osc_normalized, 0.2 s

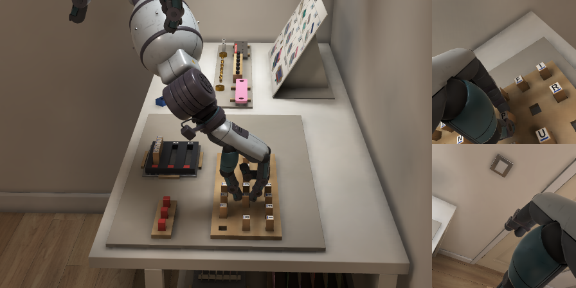R 669 -182 522, 0 0 -100, 100 0 0, 119, tips 21 -14 152, 30 130 154, 6 130 155. L 799 132 53, 1 1 -100, -98 -20 -1, 1, tips 21 -41 153, 24 -72 155, 9 -55 89. Camera 984 -1036 768, -19 87 -45, 98 21 -1

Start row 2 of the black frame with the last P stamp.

[0.000, 0.000, 0.000, 0.000, 0.000, 0.000, -1.00, 0.000, 0.000, 0.000, 0.000, 0.000, 0.000, 0.000, 0.000, 0.000, 0.000, 0.000, 0.066, 0.000, 0.000, 0.000, 1.00, 0.000, 0.000, 0.000, 0.000, 0.000, 0.000, 0.000, -0.001, -0.023]
